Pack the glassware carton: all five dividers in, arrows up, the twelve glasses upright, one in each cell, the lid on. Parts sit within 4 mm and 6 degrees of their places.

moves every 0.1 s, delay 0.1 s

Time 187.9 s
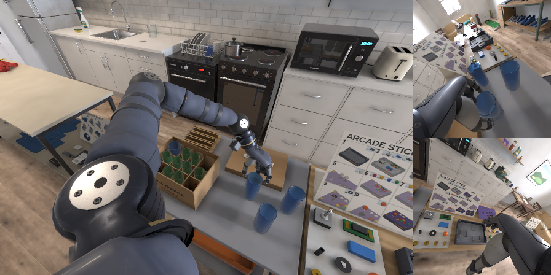C543 R613551242500600500581500559096t515488623i521606624m504606625r487607622l472604602e613538157 L546639345492598481408500538042t515492624i515415625m507456574r490460566l479460559e460556357 E554542

Li500505500
Lt500501500i500505500
Li500501500
Lt501494500i501506500
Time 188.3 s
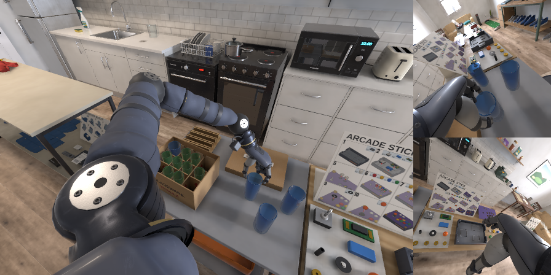C543 R613551242500600500581500559096t515488623i521606624m504606625r487607622l472604602e613538157 L546639345492598481408500538037t515490624i515420626m507456574r490460566l479460559e460556357 E554542

Lt501487499i501512499m500500497r500500497l500500498
Lt502482498i502517497l501500497
L499494500t501483498m500500497r500500497
Re500500499 L499482500t501481498i502519497m500500497r500500497l501499498e495491499
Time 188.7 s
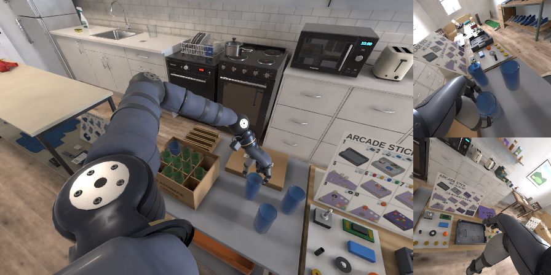C543 R613551242500600500581500559096t515488623i521606624m504606625r487607622l472604602e613538156 L546638345492598481408500538034t515488624i515422625m507456571r490460563l479460557e459555357 E554542

L500468500500502500500t501481497m500500497r500500497l500500498e494487499
L500456499500505500500i501518497m500500497r500500497l500500498e492484498
L500449499500508500500m500500497r500500497l500500498
L500446500500510500500
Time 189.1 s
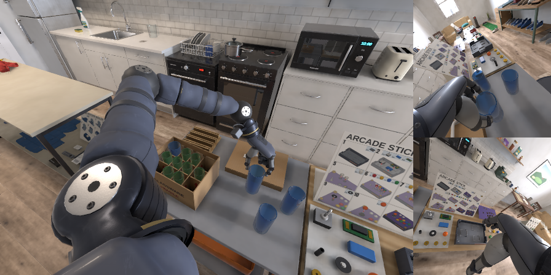C543 R613551242500600500581500559096t515488623i521606624m504606625r487607622l472604602e613538157 L546621345491598482410500544033t515487624i514422625m507456567r490460559l479460554e456549357 E554542

L495447501500512500500m500500497r500499498l500499498
L486450503500513501500
L473458505499514501500m500500497l500499498e486491496
L461470507499514500500m500499498r499499499
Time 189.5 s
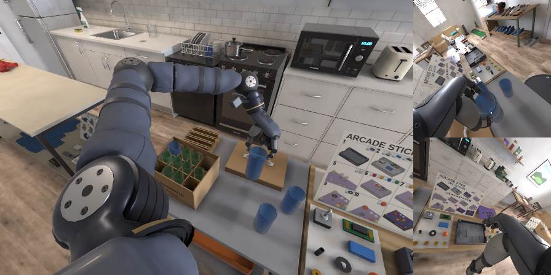C543 R613551242500600500581500559096t515488623i521606624m504606625r487607622l472604602e613537156 L541602346488598484419500558033t515487624i514422625m507456564r491459557l479459552e454546356 E554542

L452483509500513500500
L448493509500512501500
L447498510499512501500r500498499
L448500510499511501500
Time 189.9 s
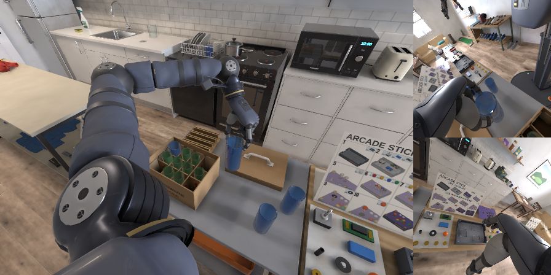C543 R613551242500600500581500559096t515488623i521606624m504606625r487607622l472604602e613538156 L521596350486598486431500573034t515487624i514422625m507455563r490458557l478459551e442548352 E554542

L448500509500511501500
L447500509500511501500
L447500510500511501500
L447500510500511501500
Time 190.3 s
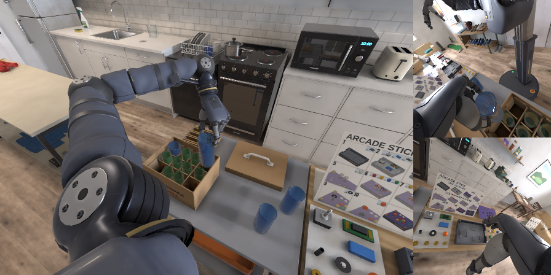C543 R613551242500600500581500559096t515488623i521606624m504606625r487607622l472604602e613538156 L498596354484598489444500583034t515487624i514422625m507455563r490457556l478459551e428554346 E554542

L447501510500511501500e480514484
L447500509500511501500e481517484
L454500508500510501500e484508487
L466501506499508501500e488494491
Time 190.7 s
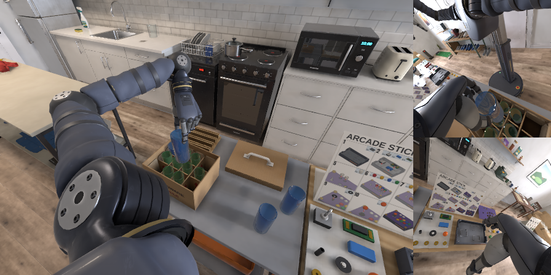C543 R613551242500600500581500559096t515488623i521606624m504606625r487607622l472604602e613538156 L476596358482598492458500591034t515487624i514422625m507455563r490457556l478459551e419560339 E554542

L475501504499506501500e490486493
Re500500500 L478500504500505501500e491483493
Re500501499 L478499504500505501500e492481492
L472500505500506500500e492478490
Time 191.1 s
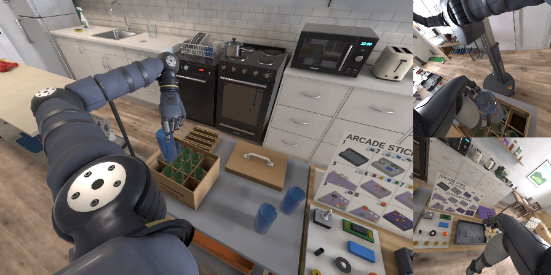C543 R613551242500600500581500559096t515488623i521606624m504606625r487607622l472604602e613537156 L464596360481598493466500594034t515487624i514422625m507455563r490457556l478459551e414556335 E554542

L466500506500507500500t500482498i503518497e491477489
L470505505500506500500e493479490
L479512503500504501500e497484494
L490516501500502501500e500490498
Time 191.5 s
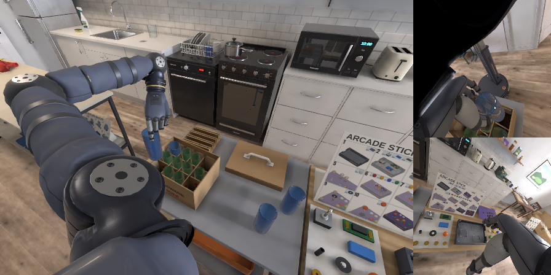C543 R613551242500600500581500559096t515488623i521606624m504606625r487607622l472604602e613537156 L452598363481598494474501597034t514487624i515422626m507455563r490457556l478459551e411546331 E554542

L497515501e502493501
L500511500e502494501
L500505500e502498502
L500501499
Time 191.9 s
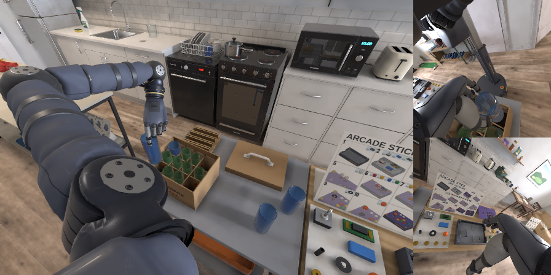C543 R613551242500600500581500559096t515488623i521606624m504606625r487607622l472604602e613537156 L450604363480598494475500597034t513487624i516422626m507455563r490457556l478459551e411542331 E554542

Lt502481498
hold
hold
L500509500
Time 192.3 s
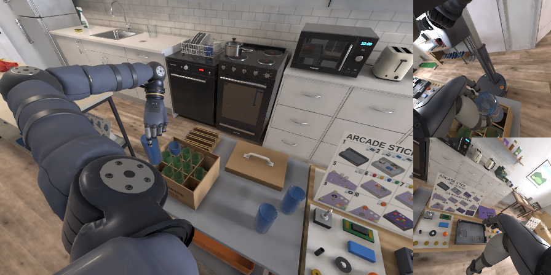C543 R613551242500600500581500559096t515488623i521606624m504606625r487607622l472604602e613537156 L450604363480598494475500597034t513487625i516422626m507455563r490457556l478459551e411543331 E554542

L499519499t503482497
L499524499
L500525499
L501527500
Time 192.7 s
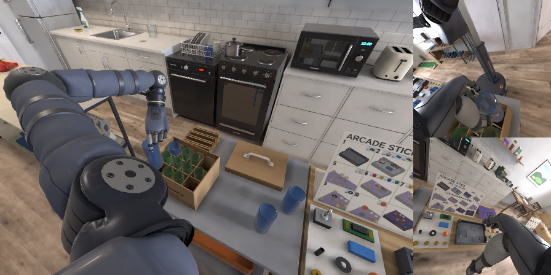C543 R613551242500600500581500559096t515488623i521606624m504606625r487607622l472604602e613537156 L450614362480598494475500597034t515487624i516422626m507455563r490457556l478459551e412544332 E554542

L501529500
L500531499
L500531499
L500527500
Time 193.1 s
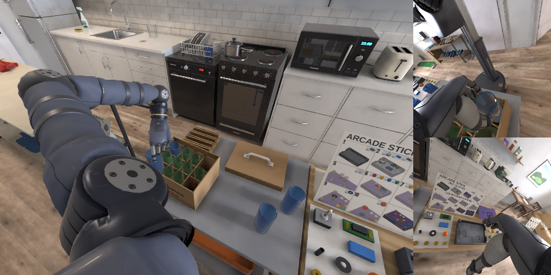C543 R613551242500600500581500559096t515488623i521606624m504606625r487607622l472604602e613537156 L450628362480598494475501597034t515487624i516422626m507455563r490457556l478459551e415546336 E554542

L500523500
L500519500
L501516500
L500510499
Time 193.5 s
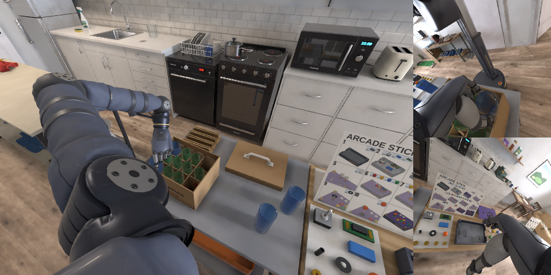C543 R613551242500600500581500559096t515488623i521606624m504606625r487607622l472604602e613537156 L450636363480598494475501597034t515487624i516422626m507455563r490457556l478459551e418548338 E554542

L500505499
hold
hold
hold
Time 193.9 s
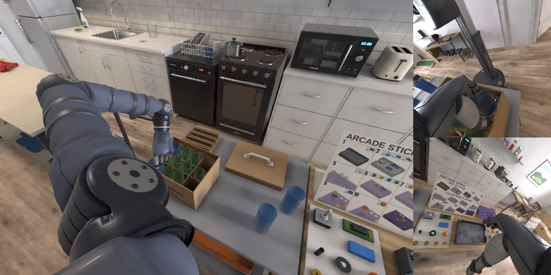C543 R613551242500600500581500559096t515488623i521606624m504606625r487607622l472604602e613537157 L450638363480598495475500597034t515487624i516422626m507455563r490457556l478459551e418549339 E554542

Lt502486499i501514498
Lt500495500i500505500
L500501500t500501500i500499500
Lt500502500i500498500
Lt500503500i500497500
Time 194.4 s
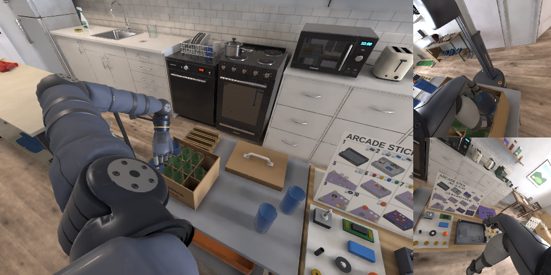C543 R613551242500600500581500559096t515488623i521606624m504606625r487607622l472604602e613537157 L450638363480598495475500597036t515489624i515420626m507455563r490457556l478459551e418549339 E554542

hold
L499498500
L500487500t500499500
L502475499t500499500
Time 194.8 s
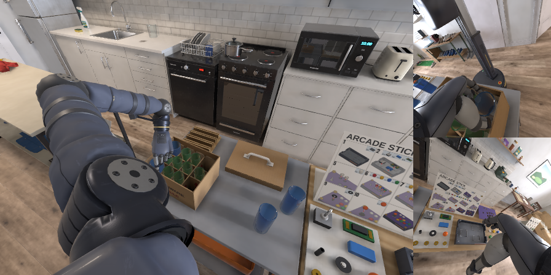C543 R613551242500600500581500559096t515488623i521606624m504606625r487607622l472604602e613537156 L450637362480598494475500597040t515491624i515418626m507455563r490457556l478459551e418549338 E554542

L507464496501500499500
L516461491501500498500m500501505r500500503l501502502
L530473484501500497500m500501506r500503506l500502505
L542488478501500495500t500499500m500500506r500501504l500502505
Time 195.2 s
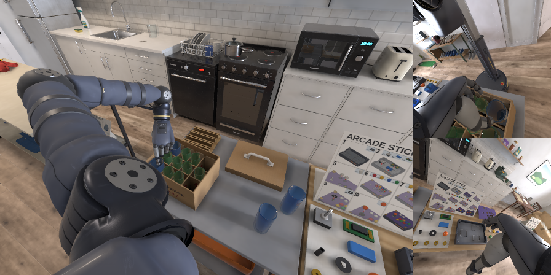C543 R613551242500600500581500559096t515488623i521606624m504606625r487607622l472604602e613537157 L455623360482598496475499597038t515490624i515418626m507456565r490457558l479460552e415545335 E554542

L548497476501500494500m500500506r500502505
L548500475501500494500m500501505r500501505l501500502
L548500475501500494500r500502503l501500502
L548500474501500494500m499500502r500500502
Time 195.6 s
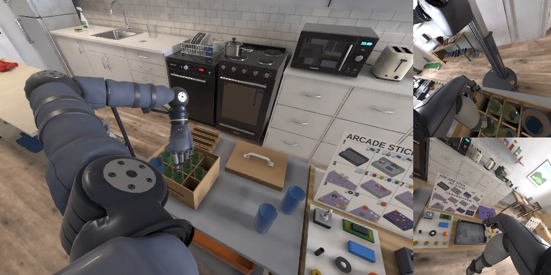C543 R613551242500600500581500559096t515488623i521606624m504606625r487607622l472604602e613537156 L475621349490599498476499597037t515489624i515418626m507457573r490460564l479461557e416547336 E554542

L548500474501500493500l500500502
L548500475501499493500m500500501
L548500475501499494500
L548500475501500494500
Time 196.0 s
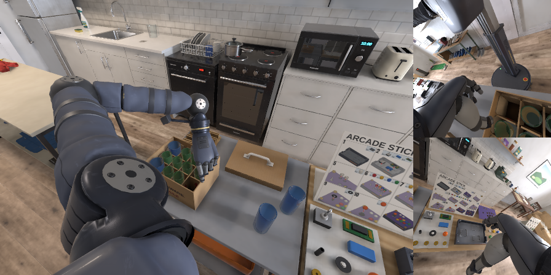C543 R613551242500600500581500559096t515488623i521606624m504606625r487607622l472604602e613537157 L497621339499600500475499597037t515489624i515418626m506456574r490460566l479461559e422552342 E554542

L548500475501500493500
L548500475501500493500
L548500474502500494500e532515516
L548500475502500494500e535514515
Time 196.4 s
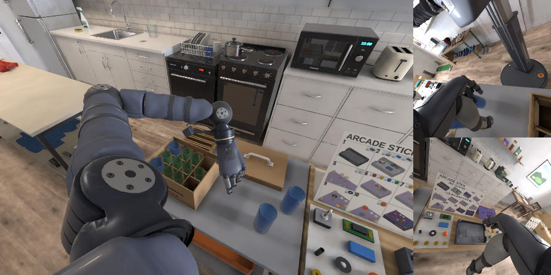C543 R613551242500600500581500559096t515488623i521606624m504606625r487607622l472604602e613537156 L518621328507600502475500597037t515489624i515418626m506457574r490460566l479461559e433560349 E554542

L548500475501500493500e537517512
L547501475501499494500e539518510
L544504477501499494500
L539508479501500494500
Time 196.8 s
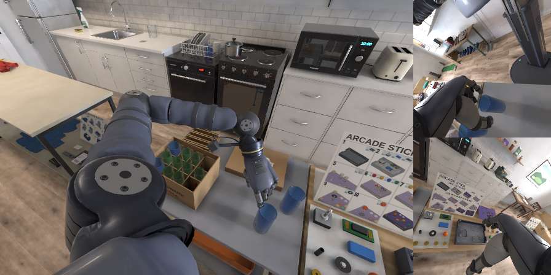C543 R613551242500600500581500559096t515488623i521606624m504606625r487607622l472604602e613537156 L539622317516599504475500597037t515489624i515418626m506457574r490460566l479461559e450567354 E554542

L525515486501500496500
L510520494
L502516499
L500508500
